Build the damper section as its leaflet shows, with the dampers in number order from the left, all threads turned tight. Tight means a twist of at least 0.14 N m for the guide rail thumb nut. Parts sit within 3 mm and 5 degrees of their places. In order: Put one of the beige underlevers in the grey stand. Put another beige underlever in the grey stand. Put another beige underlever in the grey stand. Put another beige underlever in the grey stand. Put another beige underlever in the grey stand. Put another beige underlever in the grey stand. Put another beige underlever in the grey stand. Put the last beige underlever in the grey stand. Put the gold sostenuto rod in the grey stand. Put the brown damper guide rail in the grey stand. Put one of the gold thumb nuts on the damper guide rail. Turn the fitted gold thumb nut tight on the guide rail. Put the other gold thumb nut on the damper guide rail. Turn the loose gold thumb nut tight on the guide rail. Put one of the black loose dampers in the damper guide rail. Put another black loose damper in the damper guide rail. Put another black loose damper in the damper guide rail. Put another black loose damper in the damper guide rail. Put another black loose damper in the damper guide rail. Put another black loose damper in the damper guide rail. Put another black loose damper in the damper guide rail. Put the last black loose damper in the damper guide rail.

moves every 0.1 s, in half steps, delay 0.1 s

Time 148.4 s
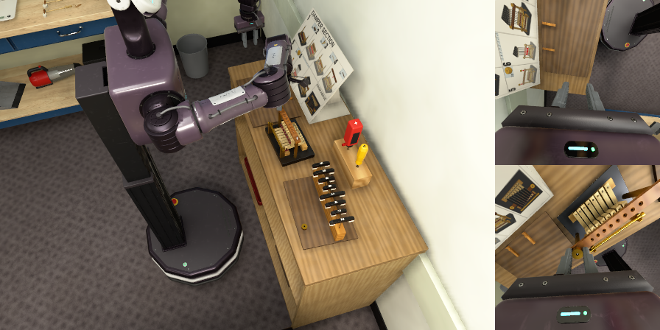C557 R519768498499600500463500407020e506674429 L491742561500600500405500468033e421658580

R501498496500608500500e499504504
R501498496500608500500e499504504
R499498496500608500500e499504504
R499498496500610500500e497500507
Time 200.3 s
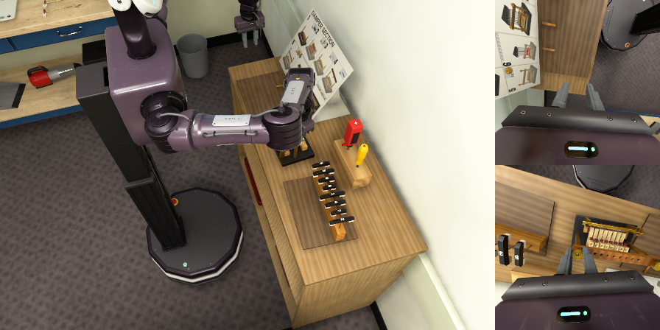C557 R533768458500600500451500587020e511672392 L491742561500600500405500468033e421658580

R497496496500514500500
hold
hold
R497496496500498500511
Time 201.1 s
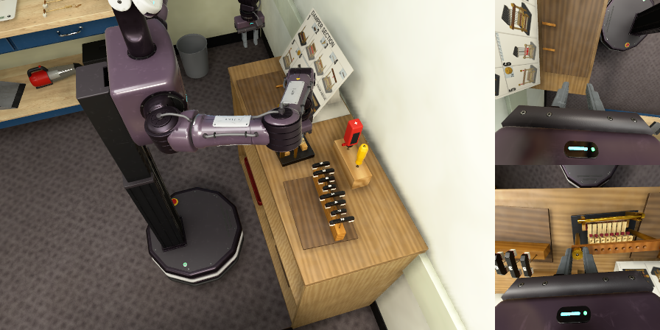C557 R533768458500600500467500594030e511673392 L491741561500600500405500468033e421658580

hold
R500500498500496500500
R500500498500472500500
R498500498500444500500
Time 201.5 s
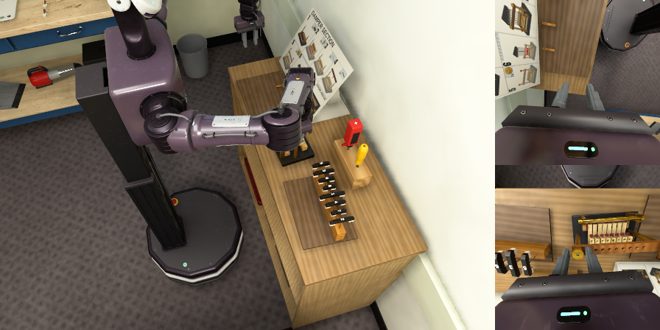C557 R533768458500600500463500593031e511672392 L491741561500600500405500468033e421658580

R497500496500420500500
R497498496500402500500e498478513
R498498498500394500500
R498498498500392500500e497474515
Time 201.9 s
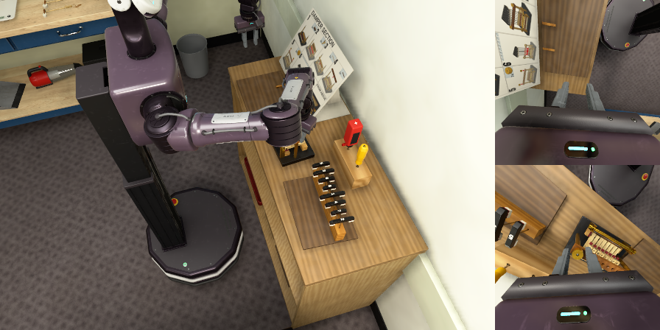C557 R533768458500600500414500551031e510669393 L491741561500600500405500468033e421658580

R497500496500390500500
R499498496500392500500e495472517
R499498496500392500500
R500498498502392500500
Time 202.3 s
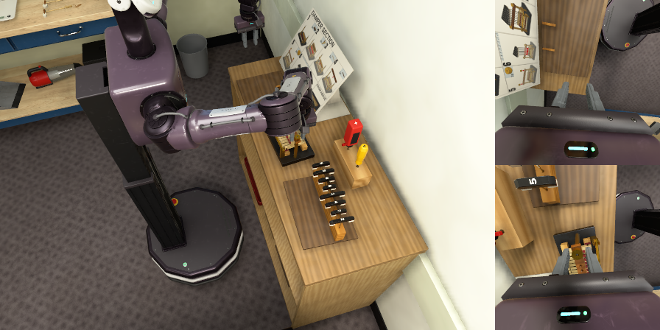C557 R533768458500600500408500461031e509661397 L491741561500600500405500468033e421658580

R498500498502392500500e499496506
R497498496500392500500e502508502
R497498496500392500500
R499500496500392500500e501502506
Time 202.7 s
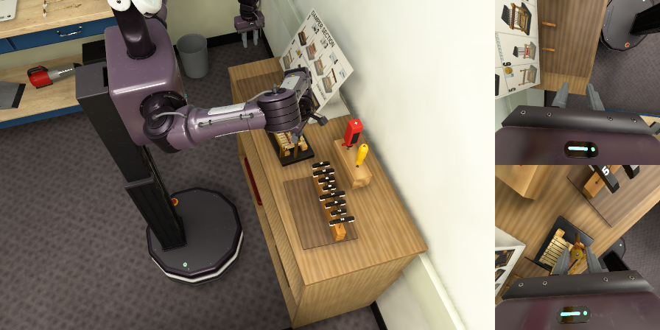C557 R533768458500600500458500409031e509661397 L491742561500600500405500468033e421658580

R498498498500392500500
R498498498500392500500e501502504
R498498498502392500500e502506500
R497500496502392500500e501502504
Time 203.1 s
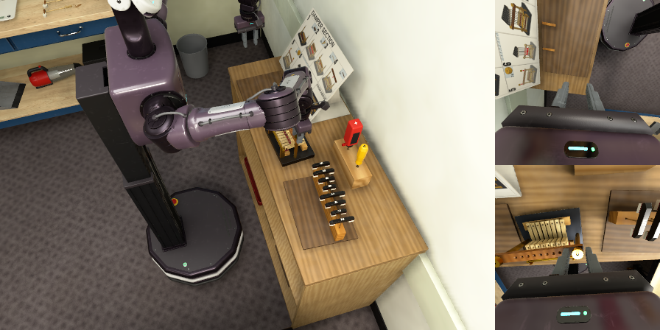C557 R533768458500600500548500412031e509660398 L491742561500600500405500468033e421658580

R499498496500392500500e501502504
R499498496500392500500e501504506
R498500498500392500500e501502506
R498498498500392500500e501504504
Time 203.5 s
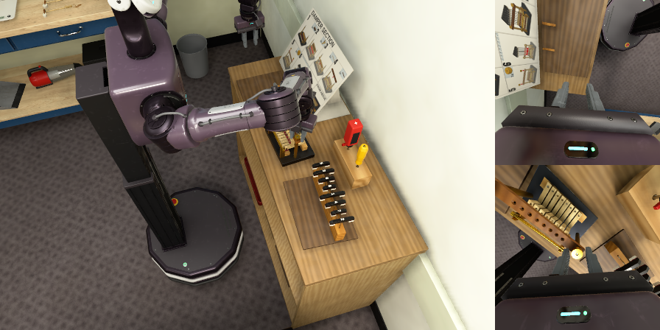C557 R533768458500600500594500466031e509660398 L491742561500600500405500468033e421658580

R497498496500392500500
R499498496500392500500e501502504
R500498498500392500500
R497500496500396500500
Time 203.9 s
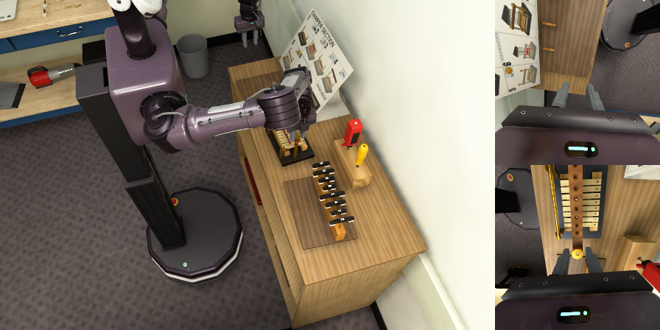C557 R533768458500600499588500547031e508660398 L491741561500600500405500468033e421658580

R498500498502410500500
R498498498500430500500
R497498496500462500500
hold
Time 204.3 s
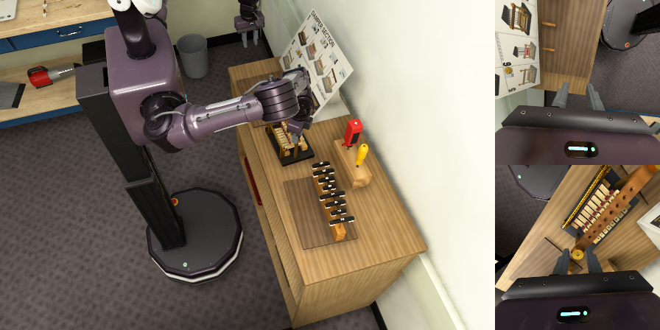C557 R533768458500600500544500590031e507655401 L491742561500600500405500468033e421658580

hold
R499500496500500500480
hold
hold
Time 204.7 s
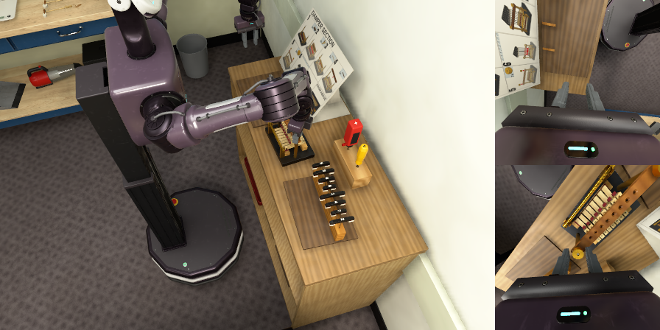C557 R533768458500600500543500590031e507655401 L491741561500600500405500468033e421658580

R498498498
R497498496
hold
R497498496500506500500
R497498496500528500500
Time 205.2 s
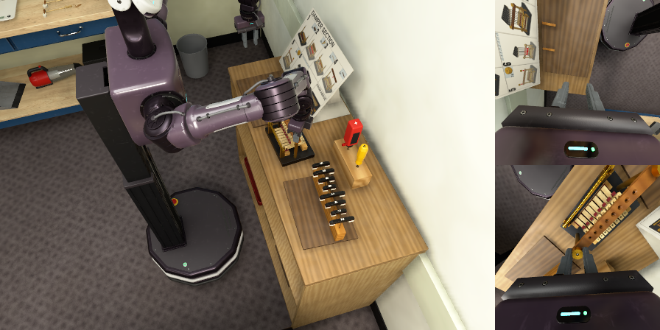C557 R533768458500600500543500590020e507655401 L491742561500600500405500468033e421658580

R497498496500556500500
R497498496500582500500
R497498496500598500500
R497498496500606500500
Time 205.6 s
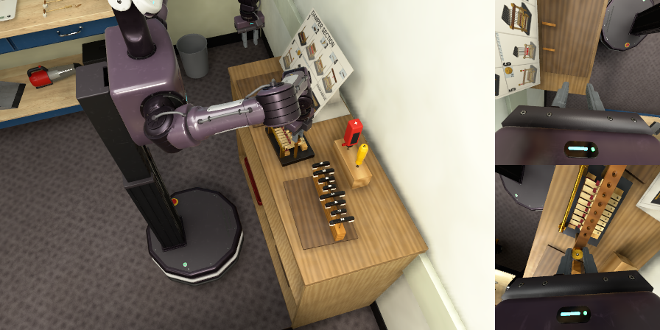C557 R533768458500600500575500566020e508659398 L491742561500600500405500468033e421658580

R497498496500608500500
R497498496500608500500
R497498496500608500500
R498498498500608500500
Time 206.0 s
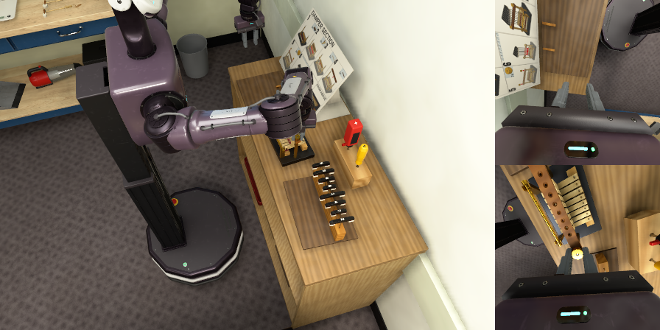C557 R533768458500600500598500480020e510667394 L491742561500600500405500468033e421658580

R498498498500608500500
R497498496500610500500e503522495
R499498496500608500500e502514500
R499498496500608500500e500502502
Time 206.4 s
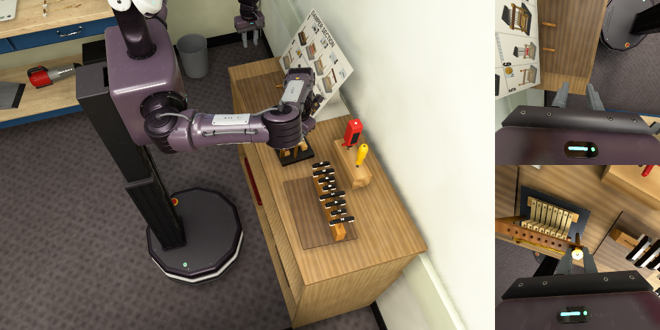C557 R533768458500600500551500414020e511672393 L491741561500600500405500468033e421658580

R499498496500608500500e501502504
R499498496500608500500e500500502
R499498496500608500500
R499498496500608500500e501502504
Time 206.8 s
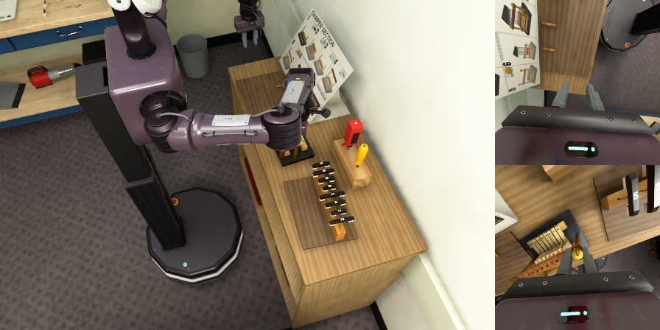C557 R533768458500600500481500402020e511672392 L491742561500600500405500468033e421658580

R499498496500610500500e501498504
R499498496500608500500e500492510
R499498496500608500500
R499498496500608500500e501502506
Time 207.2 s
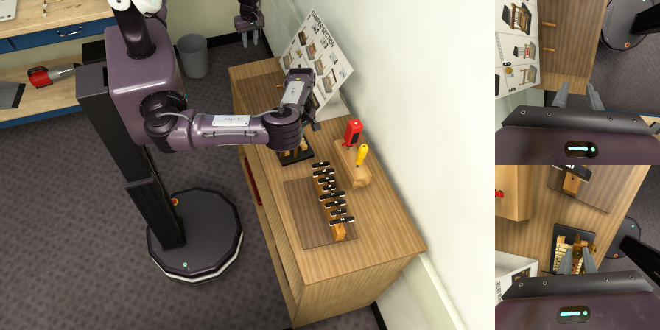C557 R533768458500600501410500457020e511672392 L491742561500600500405500468033e421658580

R499496496498608500500e501498506
R499496496498608500500e500492512
R497496496500610500500
R497496496500608500500e501500504
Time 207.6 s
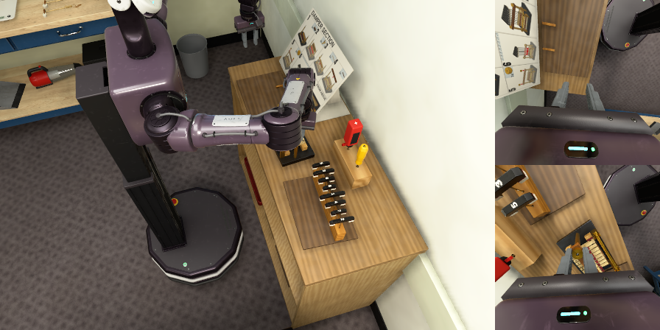C557 R533768458500600500404500528020e511671393 L491742561500600500405500468033e421658580

R497496496500604500500e500494510
R497496496500590500500
R497496496500570500500
R497496496500538500500
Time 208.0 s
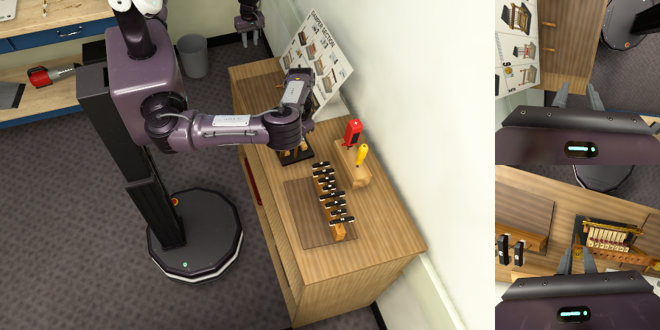C557 R533768458500600500451500587020e511672392 L491742561500600500405500468033e421659580

R497496496500512500500
hold
hold
R497496496500500500511
hold
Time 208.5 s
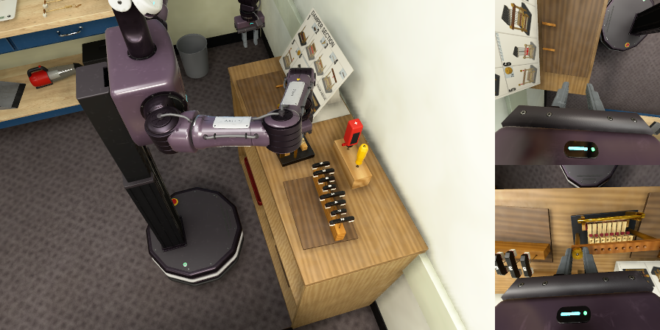C557 R533768458500600500467500594020e511674392 L491742561500600500405500468033e421659580

hold
hold
hold
hold
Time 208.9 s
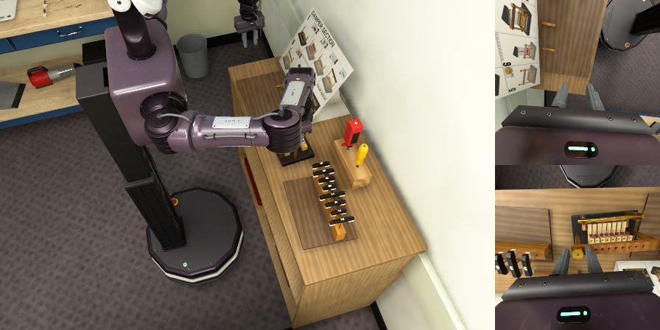C557 R533768458500600500467500594031e511674392 L491741561500600500405500468033e421658580

R500500498500484500500
R497500496500458500500
R497498496500432500500e500484508
R498498498500408500500
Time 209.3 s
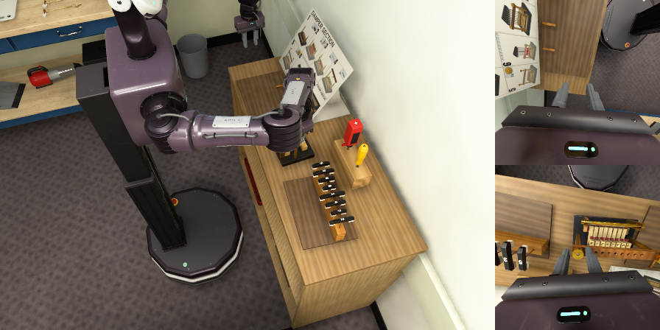C557 R533768458500600500447500585031e511673392 L491742561500600500405500468033e421658580

R498500498500396500500e499476514
R498500498500392500500
R500498498500392500500
R499498496500392500500e495472517
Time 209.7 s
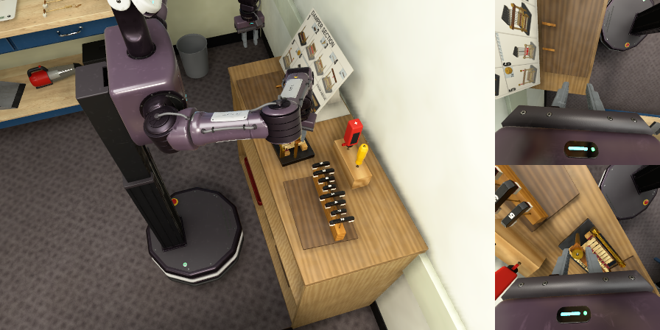C557 R533768458500600500401500512031e510667395 L491742561500600500405500468033e421658580

R497498496502392500500
R497498496502392500500
R497498496500392500500
R498498498500392500500e499490514
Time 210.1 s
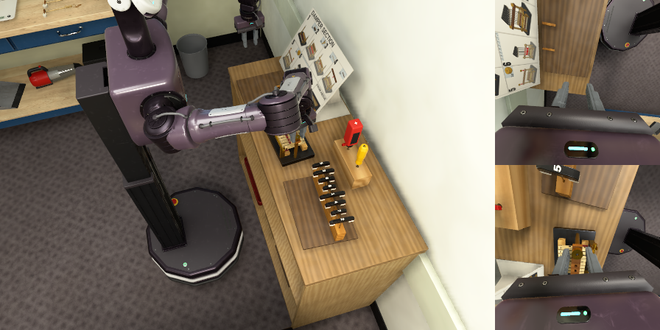C557 R533768458500600500418500443031e509662396 L491741561500600500405500468033e421658580

R498500498500392500500e501504506
R500500498500392500500
R499498496500392500500e501502504
R497496496502392500500e502506500
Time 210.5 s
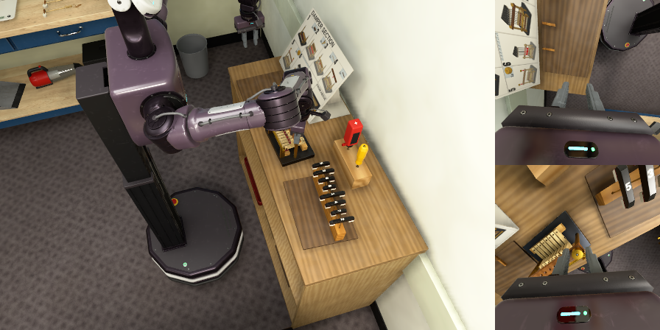C557 R533768458500600500488500401031e508660398 L491742561500600500405500468033e421658580

R497500496502392500500e502506500
R500498498500392500500e503506504
R498498498500392500500
R498500498500392500500e501502504
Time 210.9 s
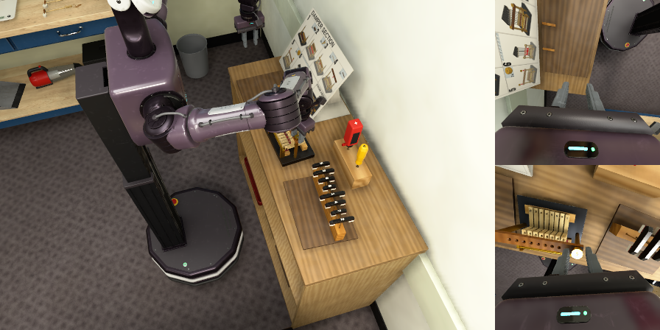C557 R533768458499600500565500424031e509661397 L491741561500600500405500468033e421658580

R499498496500392500500
R499498496500392500500e501502504
R498498498502392500500e500502502
R497500496500392500500e501502504
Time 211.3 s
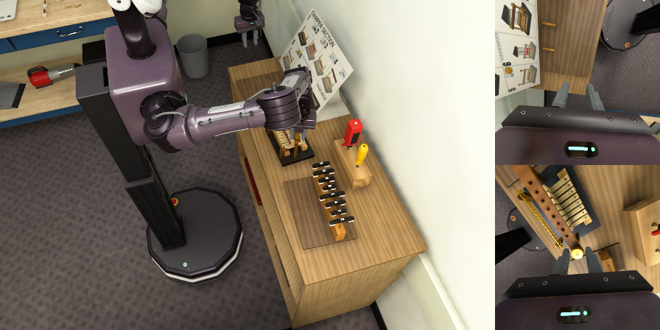C557 R533768458500600500600500497031e509660398 L491742561500600500405500468033e421658580

R499498496500392500500e501504504
R498500498500392500500
R498500498500402500500
R498498498500420500500
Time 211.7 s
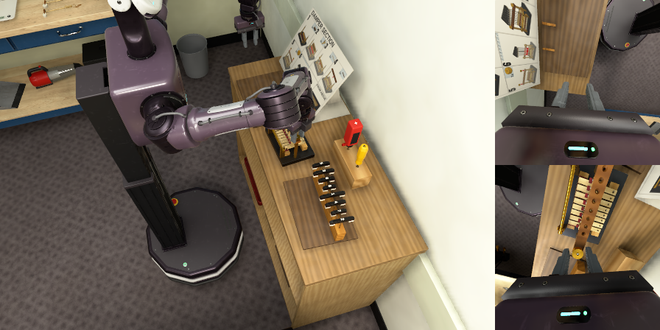C557 R533768458500600500570500571031e508659398 L491742561500600500405500468033e421658580

R497498496500446500500
R497498496500476500500
hold
hold
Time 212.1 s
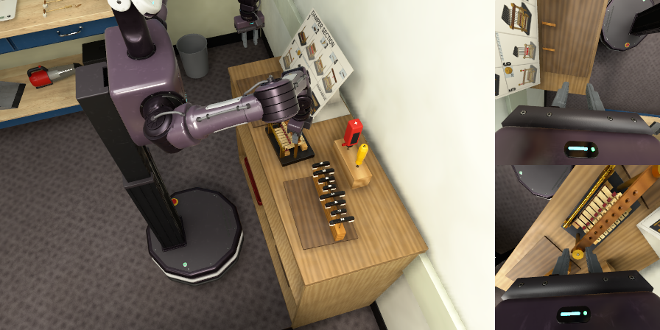C557 R533768458500600499543501590031e507656400 L491741561500600500405500468033e421658580

R500500498500500500480
hold
hold
hold
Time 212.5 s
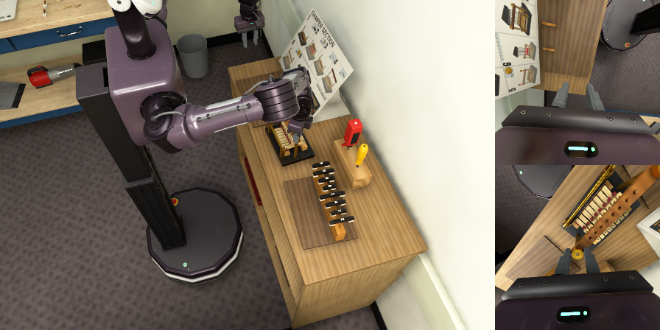C557 R533768458500600499543501590020e507656401 L491742561500600500405500468033e421658580

hold
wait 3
R497498496502528500500
R497498496502558500500
R497498496500582500500
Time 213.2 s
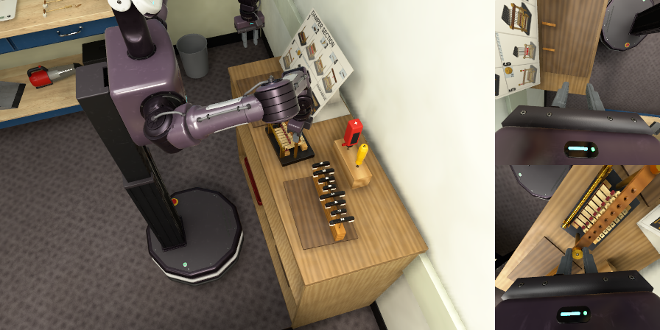C557 R533768458500600499551500586020e507657400 L491742561500600500405500468033e421658580

R497498496500598500500
R497498496500604500500
R497498496500606500500
R497498496500606500500
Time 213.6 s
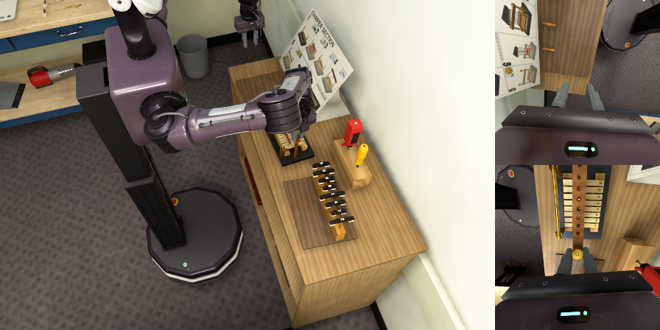C557 R533768458500600500594500533020e509662397 L491742561500600500405500468033e421658580

R497498496500606500500
R497498496500606500500
R497498496500606500500
R497498496500606500500
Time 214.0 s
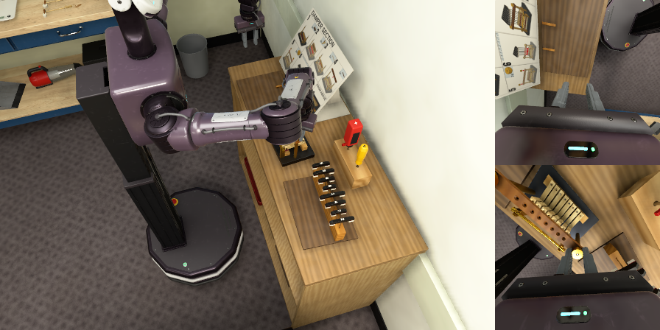C557 R533768458500600500589500454020e510669394 L491742561500600500405500468033e421658580

R497498496500604500500e502510500
R497498496500590500500e501496504
R497498496500570500500
R497498496500560500500
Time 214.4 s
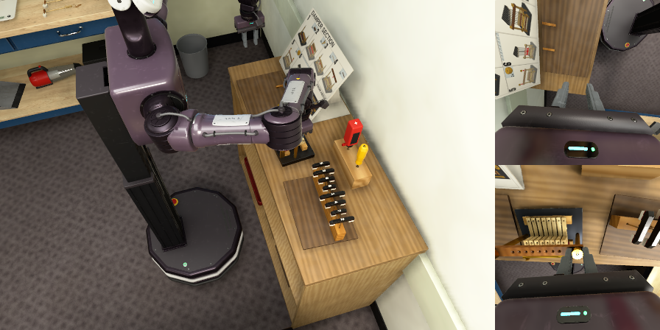C557 R533768458500600500532500405020e511671392 L491741561500600500405500468033e421658580

R497498496500554500500e500496508
R497498496500552500500
R497498496500552500500e501500504
R499498496500552500500
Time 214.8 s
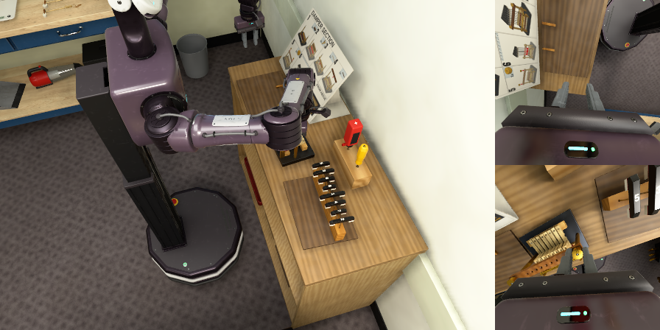C557 R533768458500600500489500401020e510672392 L491742561500600500405500468033e421659580

R499498496500552500500e501498506
R499498496500552500500e500492510
R499498496500552500500
R499496496500552500500
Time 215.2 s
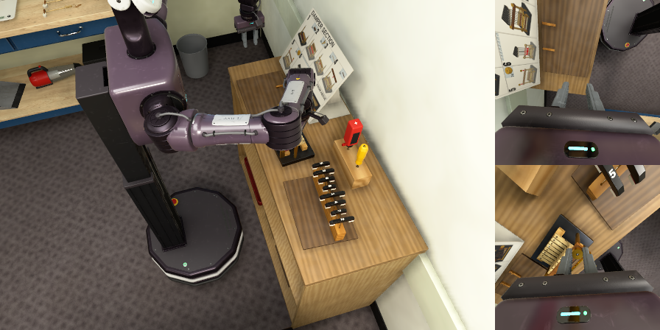C557 R533768458500600500451500413020e510671392 L491742561500600500405500468033e421658580

R499496496500552500500
R497496496500552500500e500492512
R497496496500554500500
R497496496500554500500
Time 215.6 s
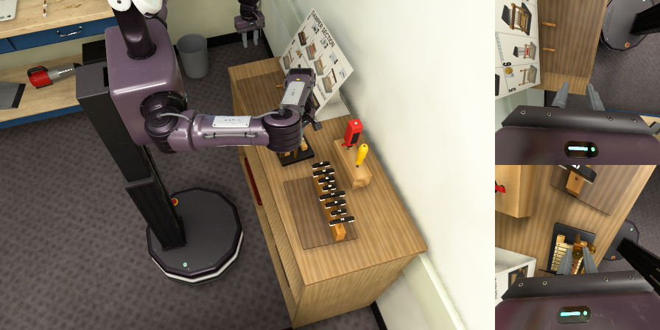C557 R533768458500600501421500439020e510672392 L491741561500600500405500468033e421658580

R499496496500550500500e501506506
R499496496500538500500
R497496496500526500500e500492512
R497496496500520500500
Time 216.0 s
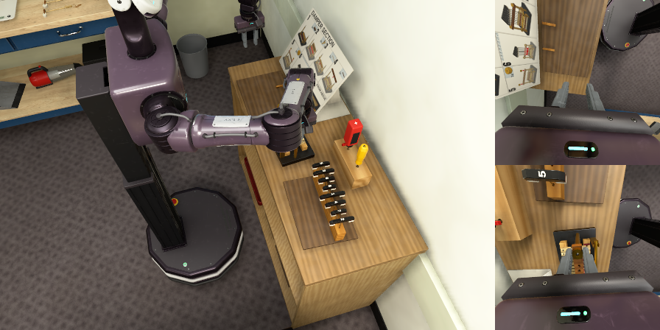C557 R533768458500600500404500471020e511673392 L491742561500600500405500468033e421658580

R497498496500494500500e501506504
Re502514500
hold
hold
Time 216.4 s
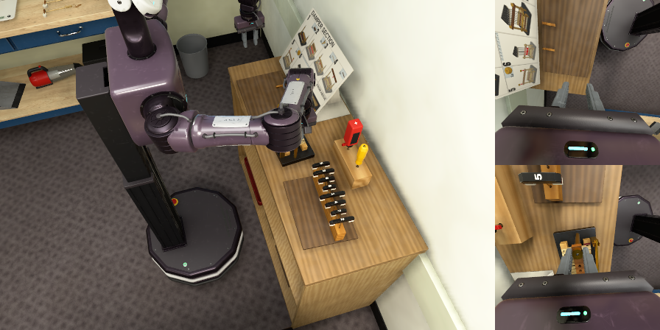C557 R533768458500600500404500473020e511673392 L491741561500600500405500468033e421658580

hold
R498498498500518500500e500494508
R498498498500538500500e500488508
R498498498500546500500
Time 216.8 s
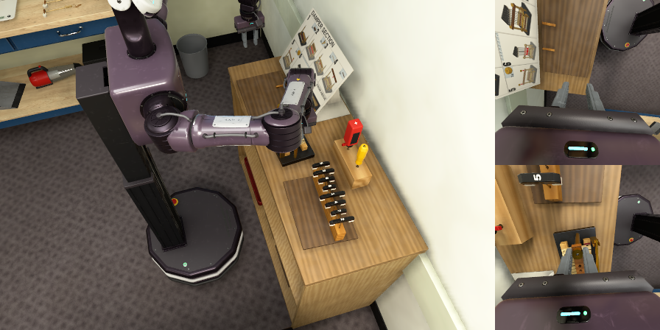C557 R533768458500600500403500478020e511672392 L491742561500600500405500468033e421658580

R497498496500546500500
R497498496500548500500
R499498496500546500500e501500504
R498498498502528500500
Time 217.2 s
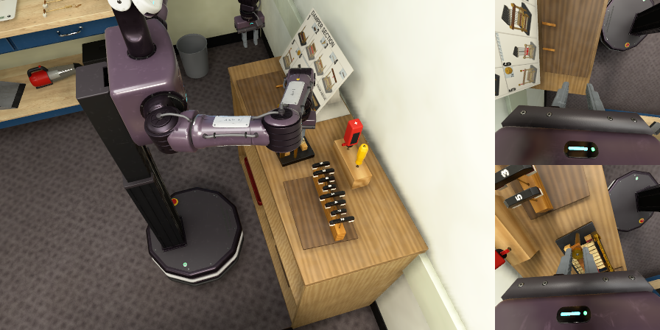C557 R533768458500600500401500511021e511673392 L491742561500600500405500468033e421658580

hold
R500498498500504500500
hold
hold
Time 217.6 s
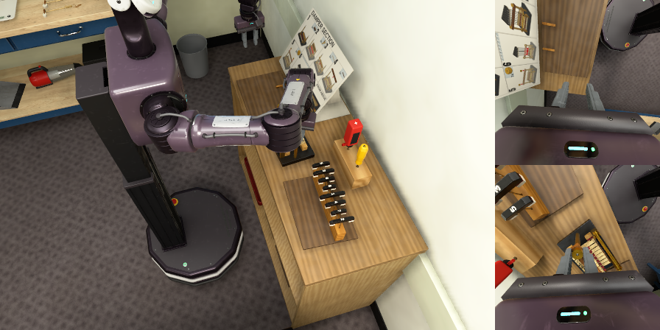C557 R533768458500600500403500523021e511672392 L491741561500600500405500468033e421658580

R500498498500502500511
hold
hold
hold
hold
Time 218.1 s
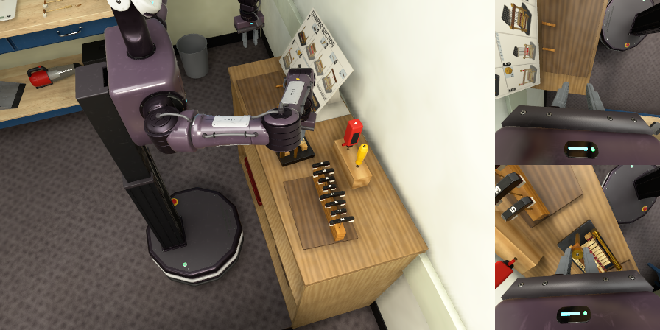C557 R533768458500600500403500524032e511672392 L491741561500600500405500468033e421658580

hold
R495498497
R497486494
R502474489500498500530e497480494
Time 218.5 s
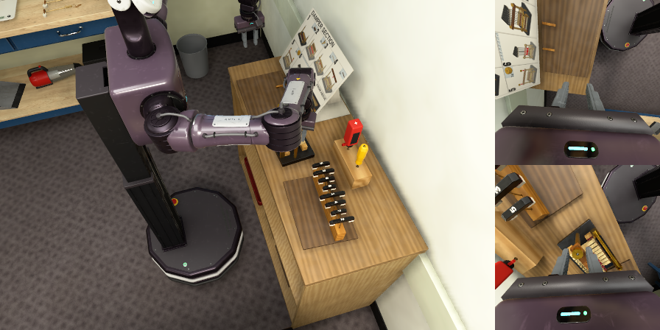C557 R533768458500600500403500524032e511672392 L491742561500600500405500468033e421658580

R512466469e492460487
R523468447500494500500e488462470
R533480425500484500500e487480454
R540496409500474500500e486492448
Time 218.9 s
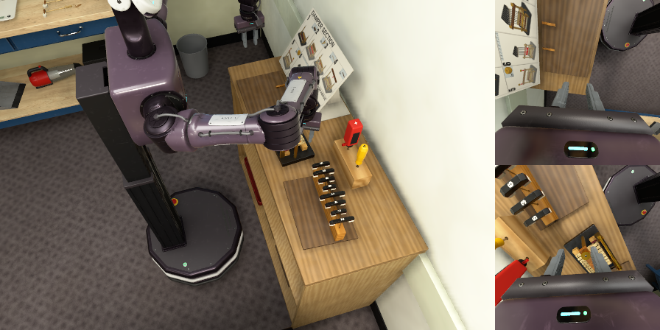C557 R538761448500600500402500518062e508665384 L491741561500600500405500468033e421658580

R548502397500468500500
R551502391500466500500
R551500391500466500500
R546504398500468500500
